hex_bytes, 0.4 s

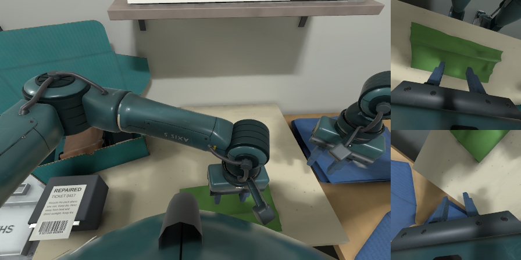R 304 396 244, 0 100 0, -84 0 55, 34. L 82 442 183, 0 100 1, -100 0 -9, 51. Base. Head -3 48. Camera 499, 0 74 67, 100 0 0

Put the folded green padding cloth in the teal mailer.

800800800800800800B0B81D7DD94D7F580182E8A6800800800800800
